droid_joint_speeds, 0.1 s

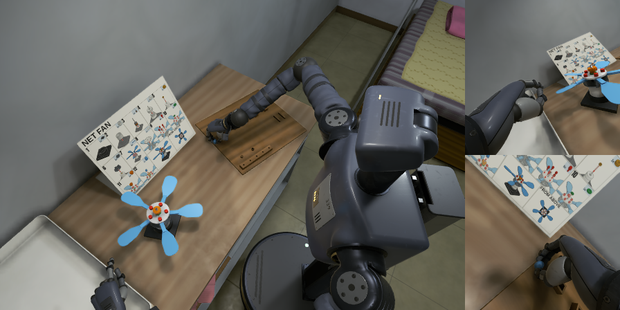R joints 62 78 -100 103 28 -39 81, 478 -448 22, 0 0 -100, 95 -31 0, 11, tips 15 33 124, 24 59 125, 7 57 125, -10 40 61, -21 40 55. L joints 48 41 -46 64 121 -46 -56, 669 213 151, 17 -55 -82, -67 55 -50, 0, tips 33 -78 95, 29 -109 122, 6 -40 64, -10 -37 59, -22 -38 55. Torso joints 722. Base. Camera 358 361 1088, 2 -57 -82, -99 -11 5

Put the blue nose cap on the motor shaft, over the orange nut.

[0.10, 0.09, 0.05, 0.14, 0.16, -0.12, -0.15, 1.00, -0.008, -0.027, 0.015, 0.000, 0.000, 0.000, -0.007, 0.009, 0.008, 0.001, 0.008, -0.017, -0.004, 0.008, -0.012, 0.00, 0.00, 0.00, 0.01, 0.00, 0.00, 0.00, 1.00, 0.000, 0.000, 0.000, 0.000, 0.000, 0.000, 0.000, 0.000, 0.000, 0.000, 0.000, 0.000, 0.000, 0.000, 0.000, 0.000, 0.000, 0.000, 0.00]
